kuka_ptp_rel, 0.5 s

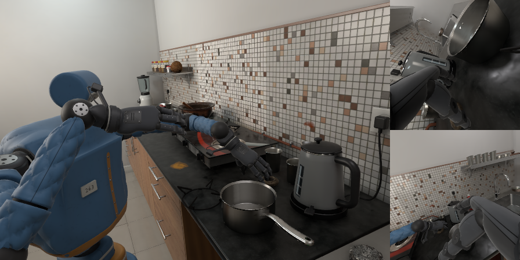R joints 87 39 -36 125 -109 71 -92, 489 -47 352, 4 83 -56, 97 10 21, 96, tips 17 -13 122, 29 106 124, 6 107 125, -18 107 121. L joints 91 49 -79 96 52 -61 13, 679 272 64, 27 32 -91, -84 55 -5, 92, tips 17 7 124, 29 -101 125, 6 -101 125, -17 -101 121. Torso joints 251. Camera 839 -631 525, -38 88 -28, 92 38 -8

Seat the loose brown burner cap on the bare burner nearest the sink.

L: PTP_REL {A1 -0.17, A2 0.43, A3 0.42, A4 -3.34, A5 1.89, A6 2.02, A7 -3.72}
L: GRIP(85.8)
L: SET_thumb({thumb_x 0.1, thumb_y -6.1, thumb_z 0.7})
L: SET_index({index_x -0.4, index_y 2.8, index_z 1.0})
L: SET_middle({middle_x 0.0, middle_y 1.8, middle_z 0.0})
